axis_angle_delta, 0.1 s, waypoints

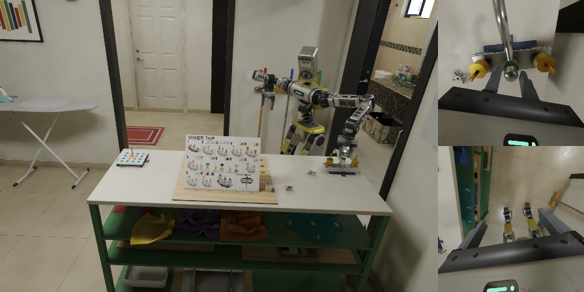R 404 8 263, 0 0 -100, 0 -100 0, 110. L 224 627 117, 0 0 -100, -70 71 0, 38. Base. Camera 1616 1708 927, -39 -81 -44, -91 42 3

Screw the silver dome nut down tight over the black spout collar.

right position: -0.1 0.0 0.0
left rotation: 0.00 0.00 1.00 37.6
base: -0.1 0.0 0.0
